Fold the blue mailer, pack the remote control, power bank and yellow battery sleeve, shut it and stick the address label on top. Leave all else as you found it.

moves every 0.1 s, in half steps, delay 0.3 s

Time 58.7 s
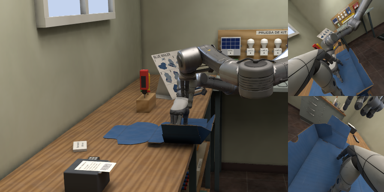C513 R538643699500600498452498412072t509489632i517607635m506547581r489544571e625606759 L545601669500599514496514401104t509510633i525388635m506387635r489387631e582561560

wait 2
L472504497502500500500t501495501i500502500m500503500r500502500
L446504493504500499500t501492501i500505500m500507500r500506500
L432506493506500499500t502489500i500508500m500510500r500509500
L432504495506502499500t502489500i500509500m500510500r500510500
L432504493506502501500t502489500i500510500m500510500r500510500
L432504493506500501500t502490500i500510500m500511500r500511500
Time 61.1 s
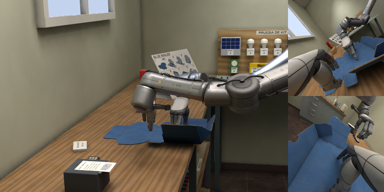C513 R538643699500600498452498412072t509489632i516607635m506547581r489544571e625606759 L503621654502591541495541409035t515474633i525423635m507421635r489420631e578578582

L508550512510500500500
L510546512508500500500
L509530518506500499500e499506528
L508512524e498500518
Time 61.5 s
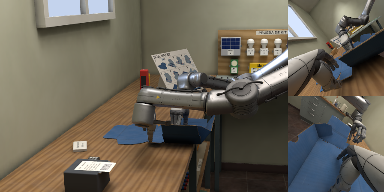C513 R538643699500600498452498412072t509489632i516607635m506547581r489544571e625606759 L503633654503587549495549413039t514477634i525421636m507421635r489420631e579583587

L505500517
hold
hold
hold
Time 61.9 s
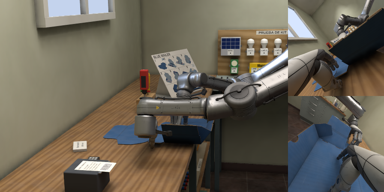C513 R538643699500600498452498412072t509489632i516607635m506547581r489544571e625606759 L504639657503584554495554416039t514477634i525421636m507421635r489420631e579586591

Lt500501501
L503498505t500502501
L505498515
L506496522
L506490522t500501500
L504482519500502500500
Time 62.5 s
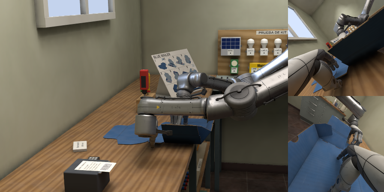C513 R538643699500600498452498412072t509489632i516607635m506547581r489544571e625606759 L505639658503585553495553416039t514477634i525421636m507421635r489420631e579586591

L504474519t500499500
L505470525498502500500
L508466532494502501500t500498499
L510464543489504502500
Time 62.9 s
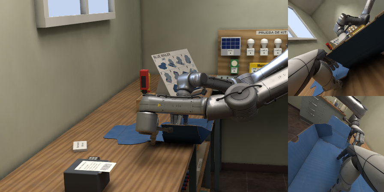C513 R538643699500600498452498412072t509489632i516607635m506547581r489544571e625606759 L506637662503585553495553416041t514479635i525421636m507421635r489420631e579587590

L514466554485504501500
L516478562484504501500e488474522
L517492569481502502500t501497500
L515510568483502503500
